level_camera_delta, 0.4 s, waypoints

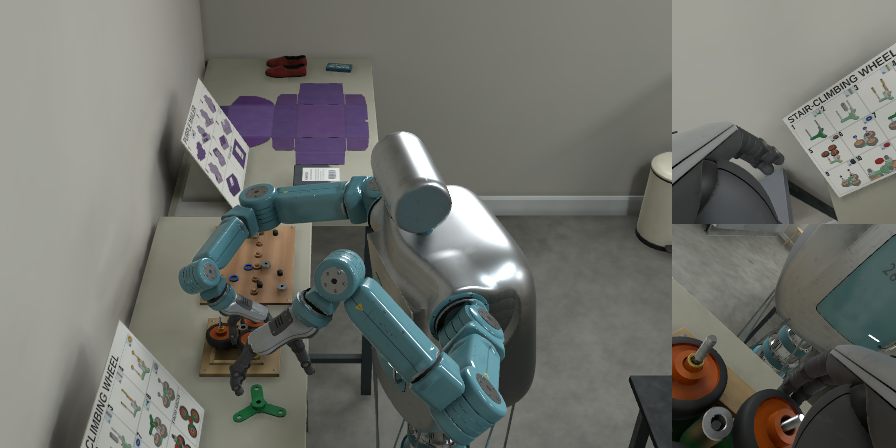R -184 1377 1494, 0 100 -1, 100 0 -1, 65, tips 16 6 124, 24 86 125, 7 87 125. L -95 1015 1016, 0 100 0, 96 0 29, 96, tips 15 12 123, 21 -106 124, 4 -106 125. Base. Camera 1437, 0 58 82, 100 0 0

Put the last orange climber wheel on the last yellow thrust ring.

R500521500500500500485t501527497i499487499m500486498 L500500500 B500500500
